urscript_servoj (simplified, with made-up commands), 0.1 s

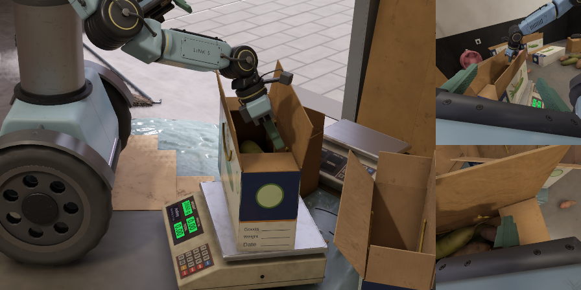R joints 32 18 -49 56 11 -52 -142, 555 -247 358, 48 -16 -86, -2 -99 17, 0. L joints -29 6 7 107 100 -62 54, 289 132 518, 55 -83 -7, -77 -47 -43, 110. Torso joints 14. Camera 386 -1714 1109, 2 89 -46, 100 -1 3
right: servoj([0.5564, 0.3205, -0.8488, 0.9822, 0.1849, -0.9026, -2.4827])
right: rq_move(255)
left: servoj([-0.5064, 0.1032, 0.1243, 1.8721, 1.7479, -1.0762, 0.9463])
left: rq_move(0)
set_torso([0.014])

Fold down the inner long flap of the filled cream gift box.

right: servoj([0.5018, 0.4209, -0.8352, 1.2646, 0.2064, -1.0649, -2.4540])
right: rq_move(254)
